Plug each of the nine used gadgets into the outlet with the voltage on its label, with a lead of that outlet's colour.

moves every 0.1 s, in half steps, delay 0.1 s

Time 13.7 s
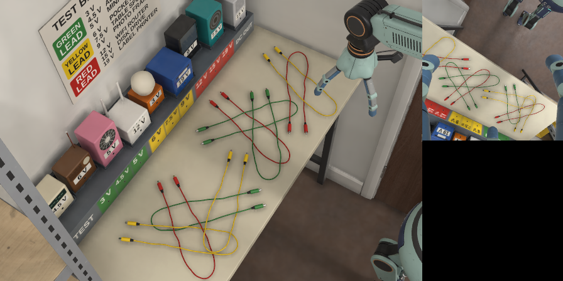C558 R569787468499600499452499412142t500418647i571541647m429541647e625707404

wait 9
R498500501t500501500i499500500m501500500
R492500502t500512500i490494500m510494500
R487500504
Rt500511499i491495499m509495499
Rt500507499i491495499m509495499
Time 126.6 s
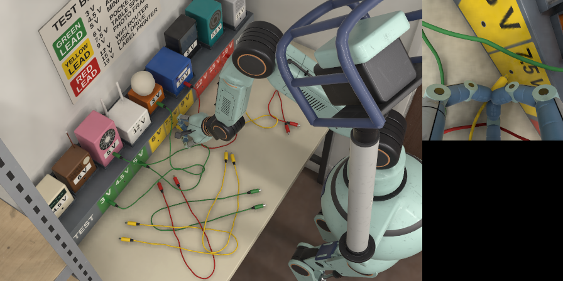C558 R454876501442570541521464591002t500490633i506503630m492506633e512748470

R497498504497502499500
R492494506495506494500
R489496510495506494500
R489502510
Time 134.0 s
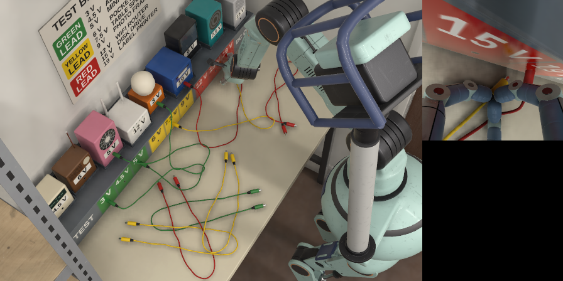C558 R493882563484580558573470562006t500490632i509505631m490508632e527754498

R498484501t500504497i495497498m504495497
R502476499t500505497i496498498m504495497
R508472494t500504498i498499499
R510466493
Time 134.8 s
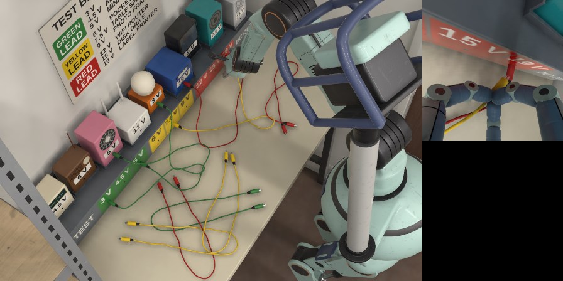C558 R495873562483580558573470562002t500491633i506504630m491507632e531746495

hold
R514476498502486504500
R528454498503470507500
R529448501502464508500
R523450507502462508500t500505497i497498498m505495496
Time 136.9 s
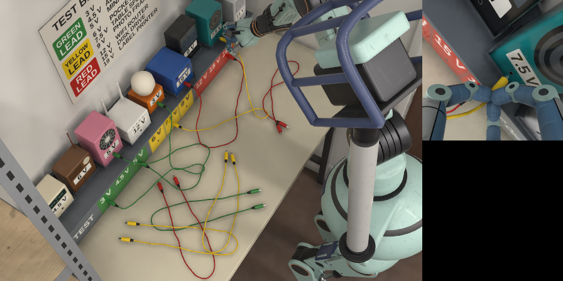C558 R490856576436570532522477595002t500491633i505504630m491507633e548744506

R491502509
R492498506
R493498503
Rt500506496i497498498m506495495
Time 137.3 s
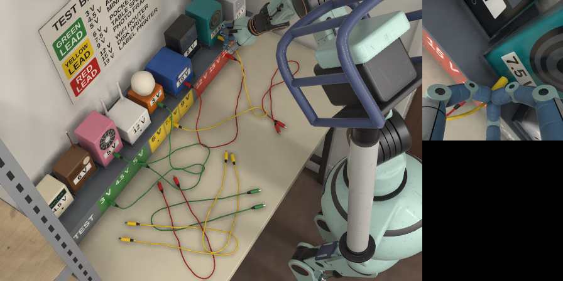C558 R489857577437571532522477595002t500491633i505504630m491507633e548745506

Ri496497498m507495495
hold
hold
R492500506
R486500509i496497497
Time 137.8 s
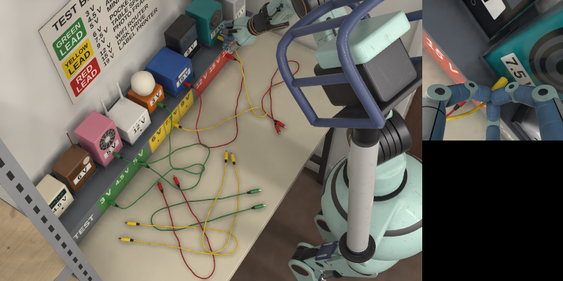C558 R488857577437571532522477595002t500491633i505503630m490506633e548745507

R483500510
R481500511
hold
hold
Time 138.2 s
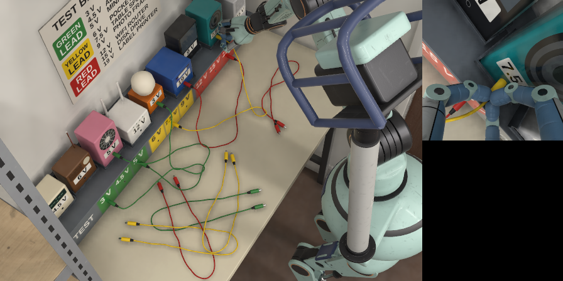C558 R486857578437571532522477595002t500490633i504503629m490506633e547746507

R498502501
R505502497
R505502497
Rt500505497i498498500m505496496
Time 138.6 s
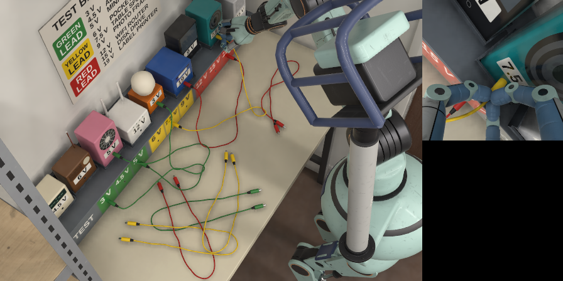C558 R487857578437570532522477595002t500491633i505503630m491506633e547746507

hold
Rt500506496i497498498m506496495
hold
R502500499t500502497i500500499m503497496
Rt500495499i507503501m497500498
Rt500490500i511506502m493503499
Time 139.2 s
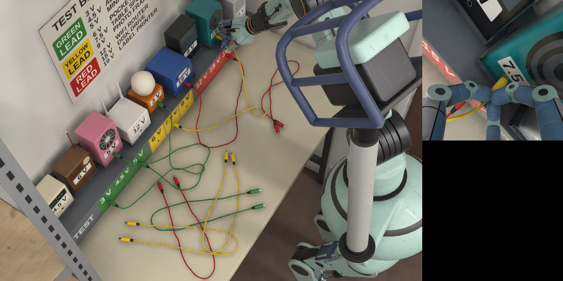C558 R487857578437571532522477595002t500491633i505504630m491507633e547745507

Rt500490501m492503501
Rt500494500
Rm498501501
hold
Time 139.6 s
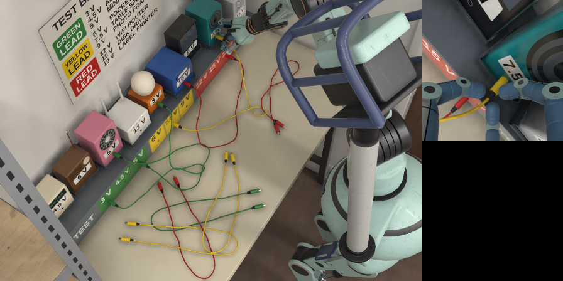C558 R487857578437571532522477595021t500481633i515509632m484509633e547745507

hold
R502500499
R505498496
R508492494
R512484492
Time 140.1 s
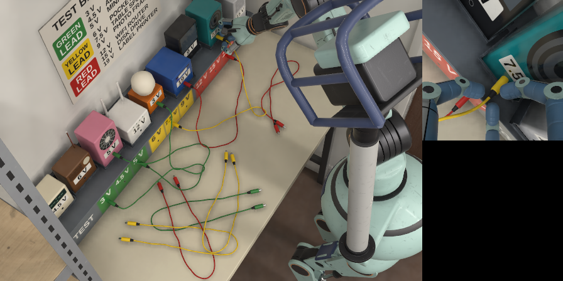C558 R488856577437571532522477595022t500481632i516510632m484509633e548745506

R517472490
R524464484
R535468470499494498500
R546478458498486496500
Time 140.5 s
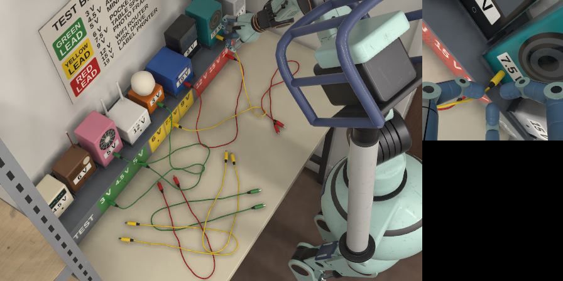C558 R492850574437571532522477595022t500481632i516510632m484509633e550740503

R552486451498474492500
R553490448497466490500
R550494447497464490500
R547498449499462489500
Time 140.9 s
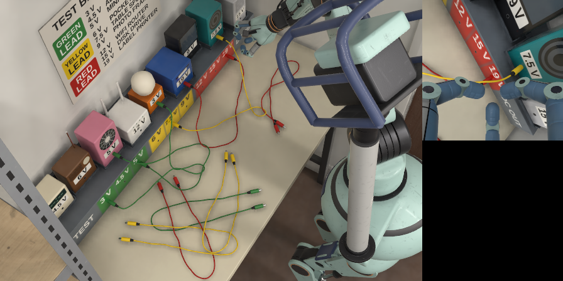C558 R503847563436574519501477597022t500481632i516510632m484509633e556733499

R541504452499462489500
R538508451499462489500
R535510452499462489500
R532514451501462488500
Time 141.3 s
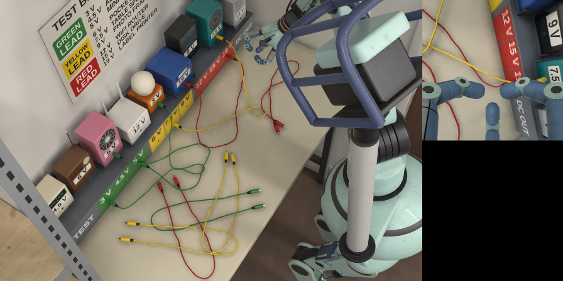C558 R512848552439579502473477594022t500481632i516510632m484509633e560730498

R530516452501462488500
R529518453502464490500
R529518453505464491500
R528518451505464491500
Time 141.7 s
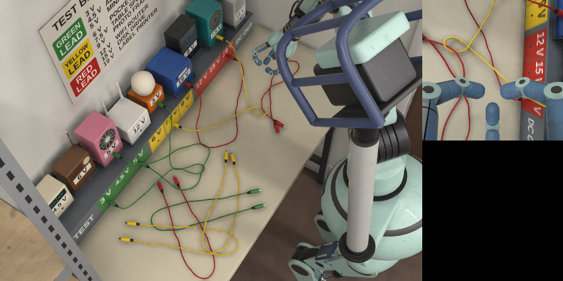C558 R520852539447584486444478580022t500481632i516510632m484509633e562729497

R528518451505464491500
R528518451505464491500
R529518449506464490500
R529518449506464490500
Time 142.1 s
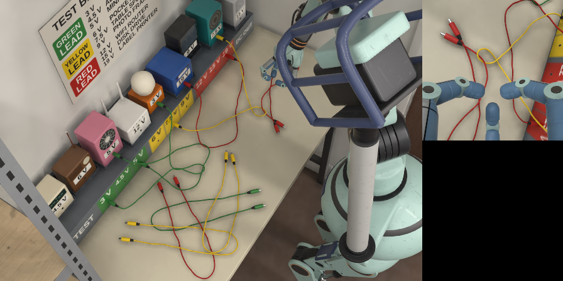C558 R526856529456587478426479563022t500481632i516510632m484509633e561729496

R529522449507464492500
R528528447508462494500
R525538450508464494500
R521548457506466495500
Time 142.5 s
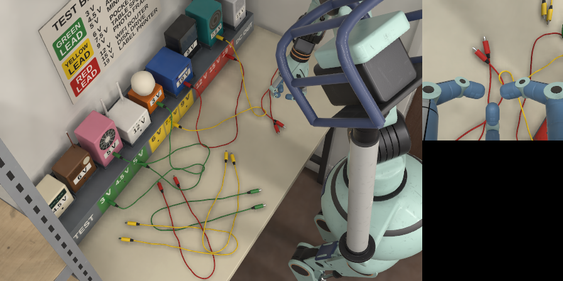C558 R532861518468591473410479539022t500481632i516510632m484509633e560728494

R513554472505474496500
R505550487505484496500
R500530496504492498500
R499510498
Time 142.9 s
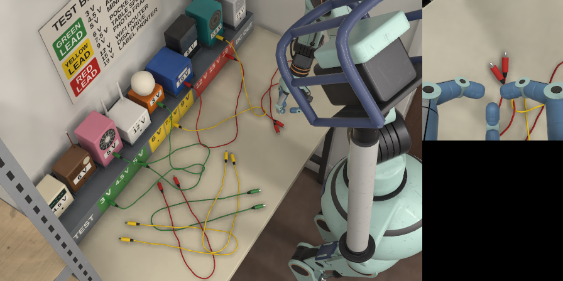C558 R535872512475593472404481522022t500481632i516510632m484509633e556733499

R500500500500500500500
R500500500
R496504497
R485524483500496500500
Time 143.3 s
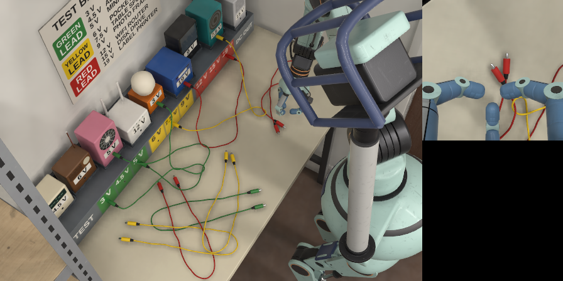C558 R534873512475593472404481522022t500481632i516510632m484509633e555734499

R475544470500492500500
R480546476
R491534491
R500522500
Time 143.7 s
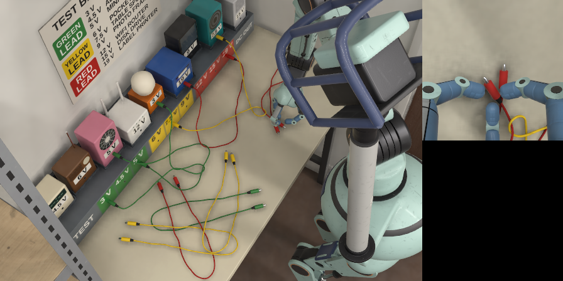C558 R531881508477593471404481519022t500481632i516510632m484509633e551739502

R501512502
hold
hold
Rt500505501i496498501m503497501
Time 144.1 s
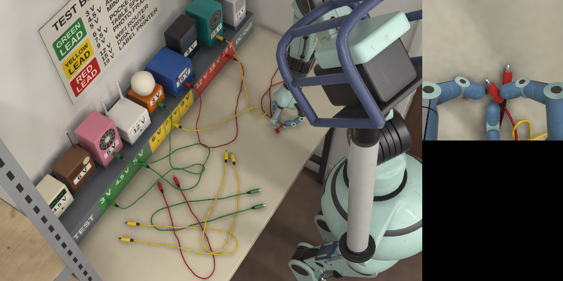C558 R531883508476593471404481519021t500481632i516510632m485510632e550741504

hold
Ri496497500m504497500
Ri500499500m500499500
Rt500501499i497498498m503498498
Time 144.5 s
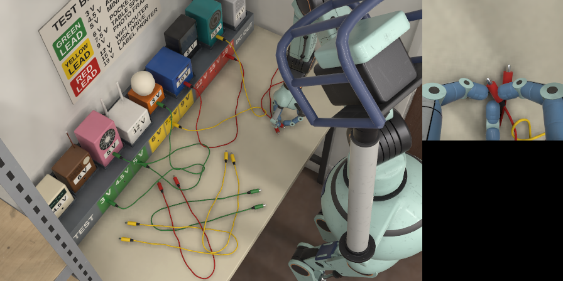C558 R531883508476593471404481519015t500485633i514508633m487508633e550741504

Rt500503497i494497496m505497496
hold
R501494497
R502484499
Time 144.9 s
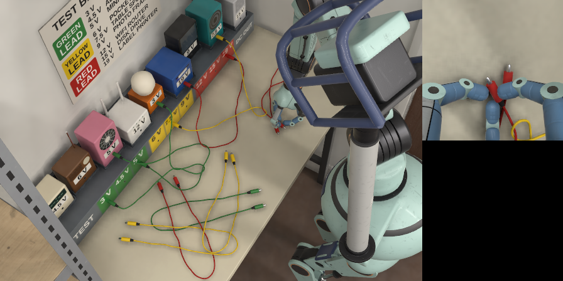C558 R531883508476593471404481519014t500486632i514507633m488507632e550741504

R500474500t500502499i494498497m504499498
R500470500t500501500i494499497m503499499
R500480500
hold
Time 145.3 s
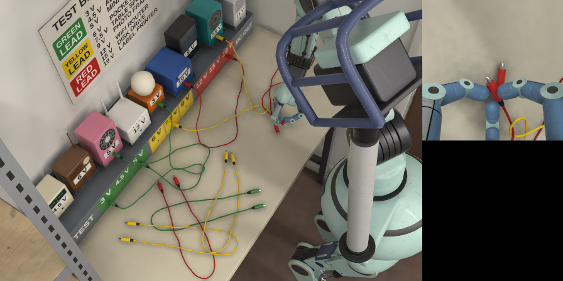C558 R531877508476593471404481519014t500486632i514508633m488507632e551736500

Rt500501499
hold
hold
R492500493500508500500
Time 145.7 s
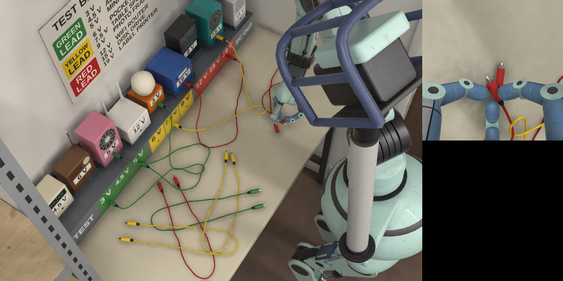C558 R531877508476593471404481519013t500485632i513509633m488507632e551736501

R481500483502522499500
R475498476503530496500i496497497m503500499
R475498474501532497500
R476498478502534499500
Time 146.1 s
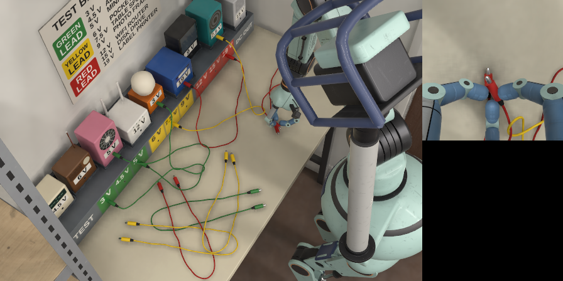C558 R526877504473593477409483537013t500485632i513508633m488507632e549735497

R477500480502534499500
R479500479501532497500
R479498479501532497500
R477498480501534497500i495496496m502501498
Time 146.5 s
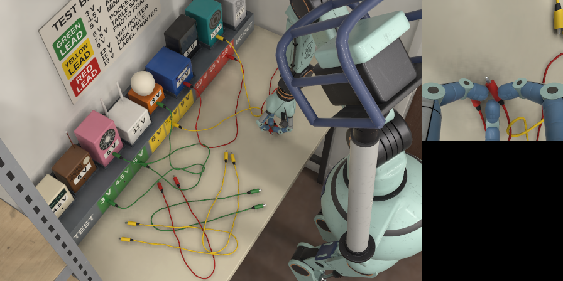C558 R521877499470594486421484559013t500485632i514508633m488507632e545733492

R477500480501534497500
R477500480502532499500t500502499i494496496m503501498
R477500480501532497500
R478506482501534497500i495496496m502501499
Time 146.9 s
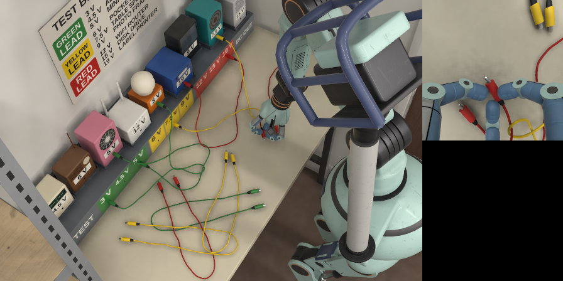C558 R517877496469595493436484575013t500485632i514508633m489507631e542732489

R480516481501532497500i494496496m503500499
R488524488501526497500i494496495
R496528495501518497500i494496496
R500520500t500501499i497498498m501500499
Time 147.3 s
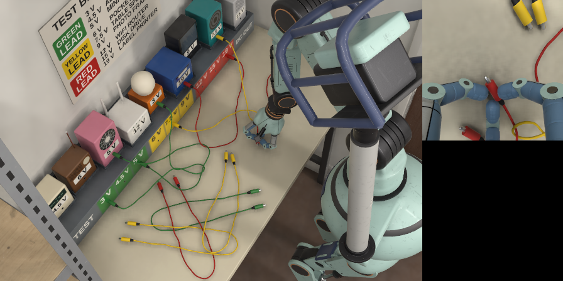C558 R513882493471596501454486588013t500485632i514508633m489507632e534735486

Rt500499500i500501500m499500500
Rt500497500i502501500m497502500
Rt500495500i504503500m496503500
Rt500495500i505502500m495503500
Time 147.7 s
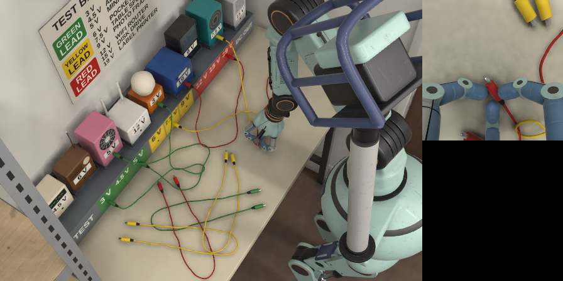C558 R513883493471596501454485588016t500483632i515508633m487507631e534736487

Ri503502500
Rm497502501
Rm498501501
R500496500t500499501
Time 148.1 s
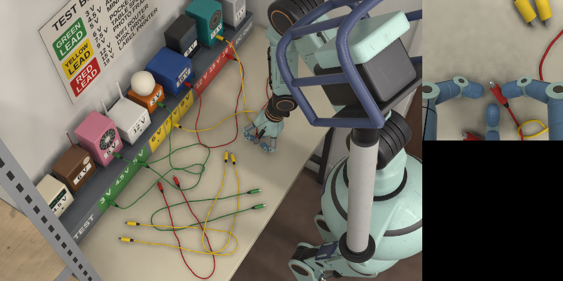C558 R513883493471596501454485588025t500479632i518511633m483510632e534736487

R502488499
R504478500
R504472500t500502500i498499500m501499500
R502478504497490504500t500503499i497498499m502499499
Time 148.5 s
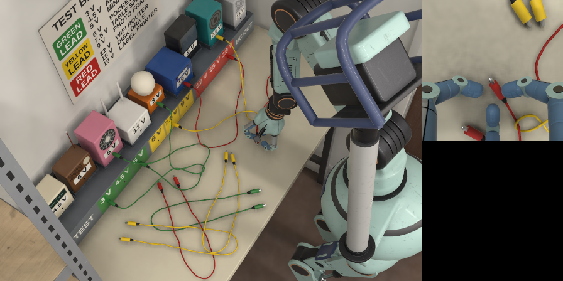C558 R514879493471596501454485588026t500478633i518511633m482510632e536734485

R501490506495476504500t500502500i499499500m501499500
R501496511495470504500t500502499i498499499m502499499
R499496512495468507500t500500501i500500501m500500501
R500498509495466507500
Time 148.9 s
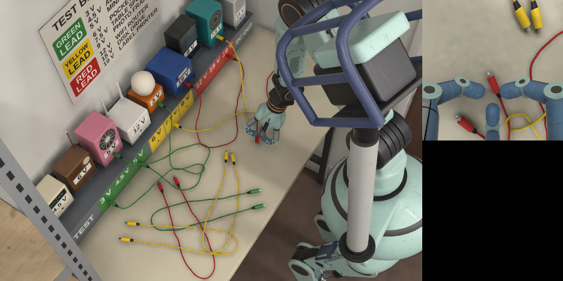C558 R514877494468595493440486579021t500481632i516509632m484509632e540732486

R501498511495466507500
R501496511494466505500
R500496509494466505500
R500498509495466507500
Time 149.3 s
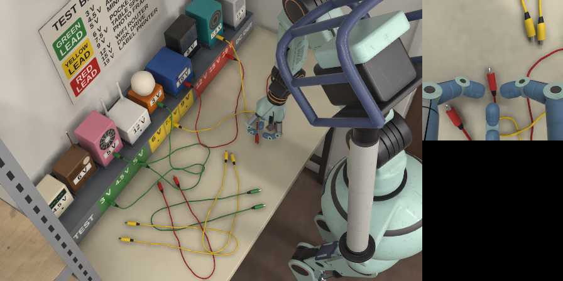C558 R514876496467592480423485562022t500481633i516510633m483510633e542733491

R499498512495466507500
R499498512495466504500
R501498511495466504500
R500498509495466507500
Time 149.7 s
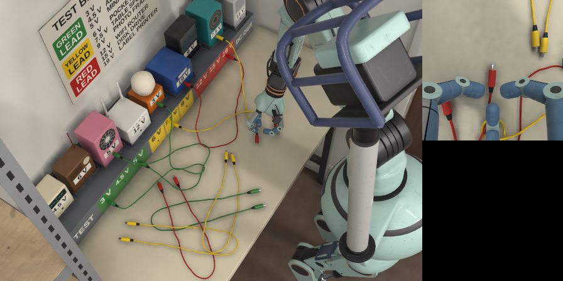C558 R513875498470590469410484540022t500481633i516510633m483510633e543736494

R498496510495466507500
R498496510495466507500
R498498510494468505500
R499498512494466505500
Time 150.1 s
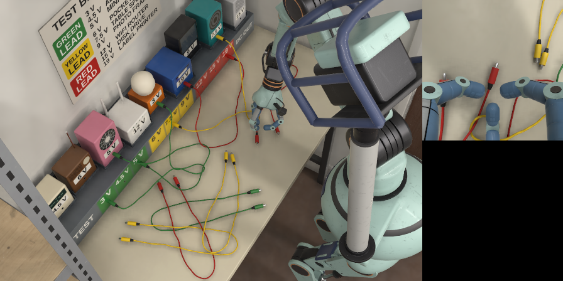C558 R513874500474587457404479516022t500481633i516510633m483510633e543739498

R499498512496466506500
R499496512496466506500
R498496510495466507500
R498498510494468505500
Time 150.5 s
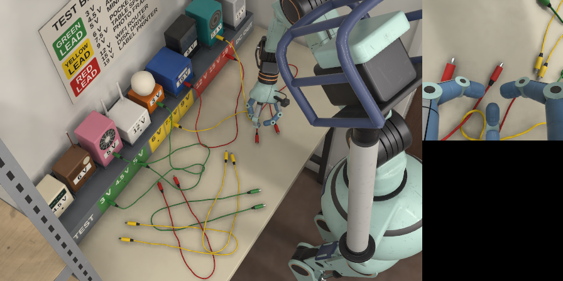C558 R513874502483584449403475492022t500481633i516510633m483510633e541742500

R498498510495468504500
R498498505497476504500
hold
hold
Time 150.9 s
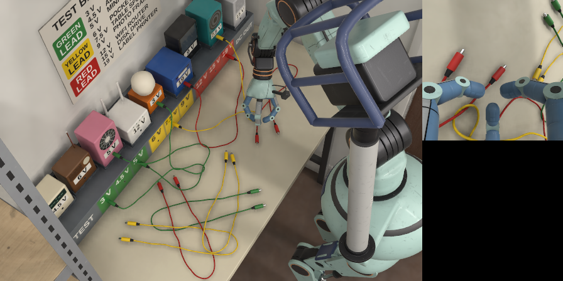C558 R513873503491582444408472474022t500481633i516510633m483510633e539746502

R491520476
R481540456498500501500
R485542465
R494534487
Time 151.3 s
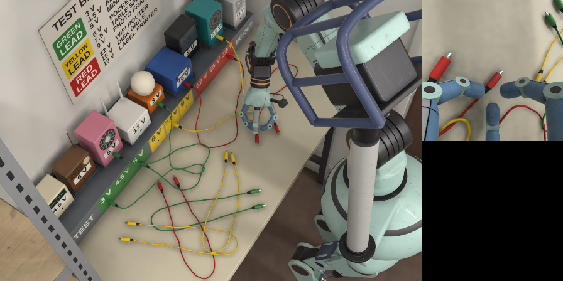C558 R511879497491582443408471474022t500481633i516510633m483510633e535749502

R500522500
R501514502
R500510500t500505500i495497500m504497500
hold
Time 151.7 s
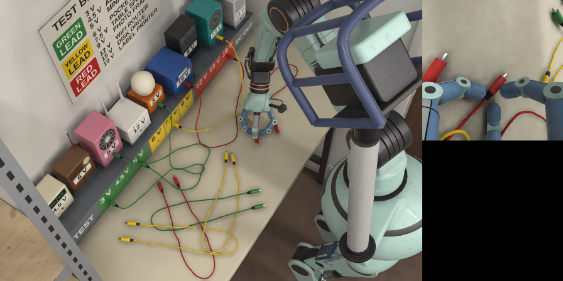C558 R511882497491582443408472474021t500482632i516509633m484511633e534751503

Rt500505500i495497499
R497508499499498503500t500505500i495497499m504496500
Rt500504500i497498500m503496500
Rt500504500i499500500m504496500
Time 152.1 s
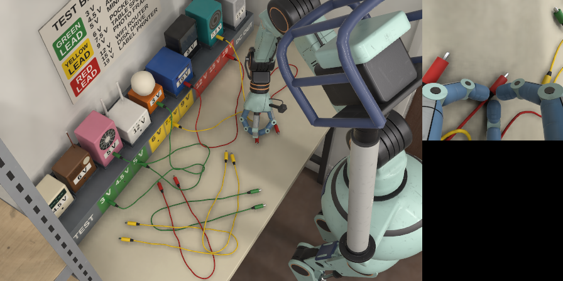C558 R511882497491582444408472474010t500488633i512506633m489508633e534751503

Rt500499500m504496500
R499506498500500500500t500499500m504497500
Rt500501499m500499499
Rt500503499i496498498m502498497
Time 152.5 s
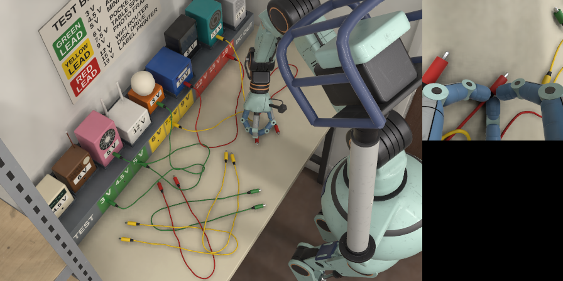C558 R511882497491582444408471474007t500488632i512506633m493505633e534751503

Rt500504498i495498497m503497496
R499496498
R499484498
R499476498t500504498i497498499m505496496
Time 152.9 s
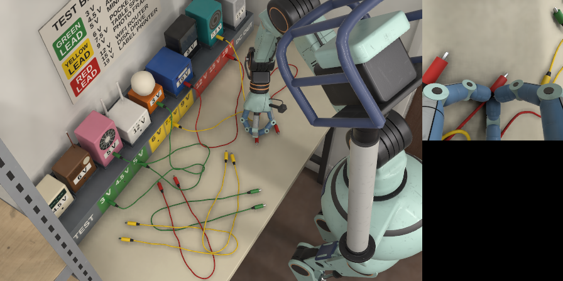C558 R511881497491582444408471473005t500489632i509505630m492506633e535750502

R500472500i499499501
R500466500i500500501
R500464500t500504498i498499499
R500476500
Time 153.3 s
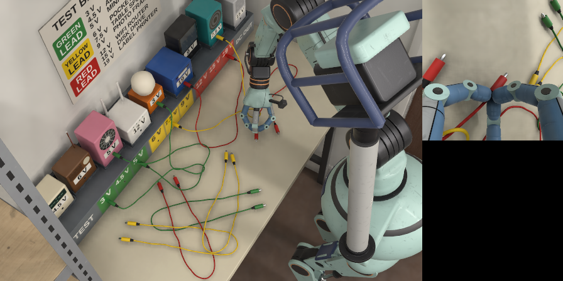C558 R511875497491582444408471473003t500489632i508504630m493506633e536746500

R500492500
hold
hold
R499478512498516501500
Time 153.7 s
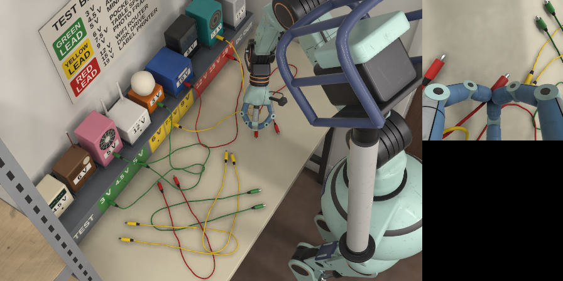C558 R511873497491582444408471473003t500490632i507504630m493506633e537744499

R496458524498530501500
R497452530498536501500
R495458531497538499500
R493462532498538501500
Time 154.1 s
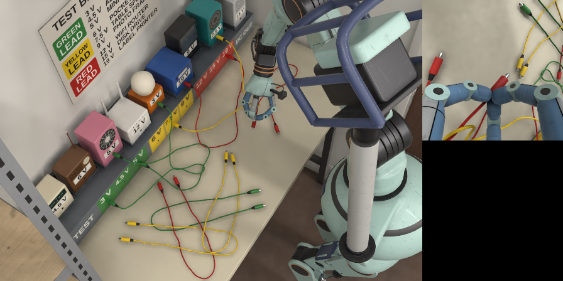C558 R509863503476581447404471498002t500490632i507504630m493506633e544738497

R493468532496536502500
R492474535496536502500
R492476539498538501500
R491482537499536503500
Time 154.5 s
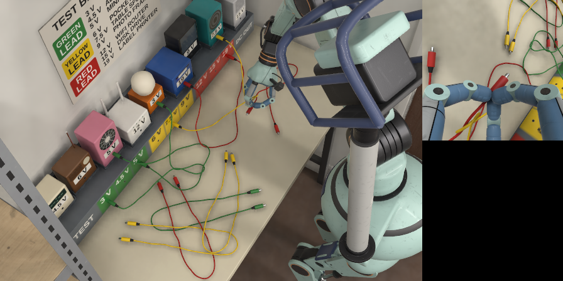C558 R507857511462580454408470525002t500490632i507504630m493506633e549734496

R489486538499536503500
R490488540498536501500
R492492539499536503500
R489496538501538502500
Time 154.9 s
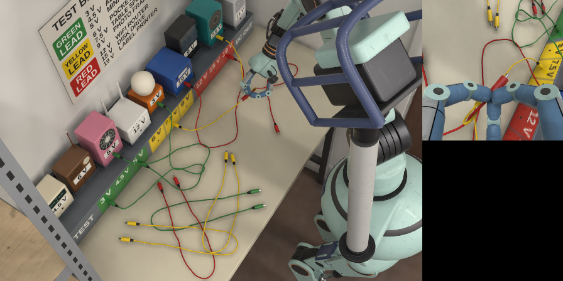C558 R505854520449579465419470550002t500490632i507504630m493506633e552733497

R489496538501538502500
R489496538499536503500
R489496538499536503500
R489496538501536502500
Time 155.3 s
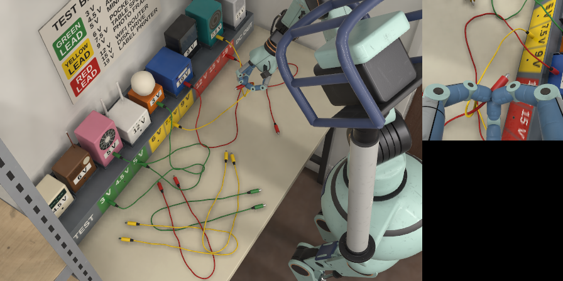C558 R502854528441578478434469568002t500490632i507504630m493506633e554732497

R489496536501536502500
R489498536501538502500
R489500536501536502500
R488504539501536502500
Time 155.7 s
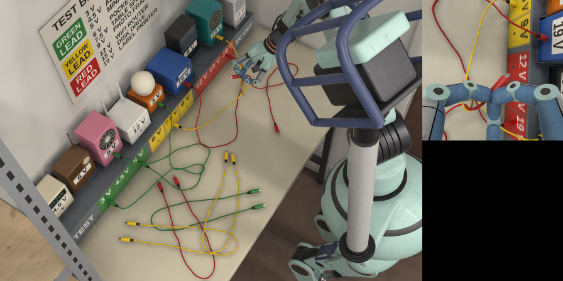C558 R500853538437577498458469585002t500490632i507504629m493506633e554731496

R485510538501538502500
R483516535502538504500t500505497i498499499m506494495
R482520533502536504500i497498499m507494495
R482528528501536502500t500506496i497498498m507494494
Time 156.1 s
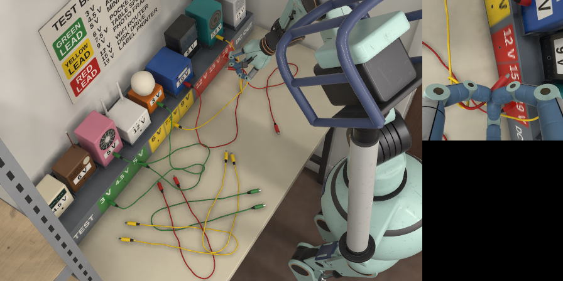C558 R496856546437576515484468593002t500490633i506504629m493506633e551733497

R483536524501538502500m508494494
R483542519502538504500i497498498
R483546515504538503500
R483552510503538501500
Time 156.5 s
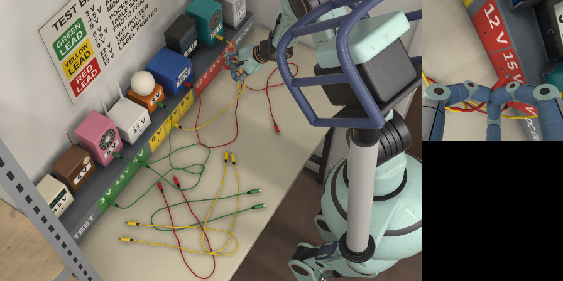C558 R493864551441575531508468594002t500490633i506503629m493506633e546737498

R484554508503534501500
R486550507503520501500
R487542506502508499500
R492526506t500505497i498499499m507494494
